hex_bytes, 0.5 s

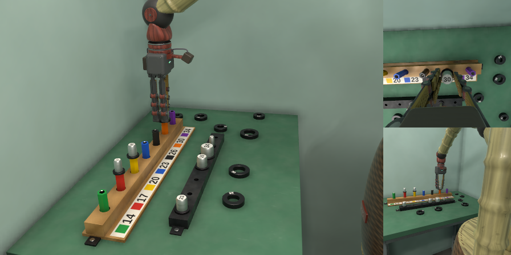R -94 364 953, -1 100 1, 25 0 97, 37. Camera 1268, -1 40 92, 100 3 0

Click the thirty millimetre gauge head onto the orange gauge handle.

6187A2697817800801CAA
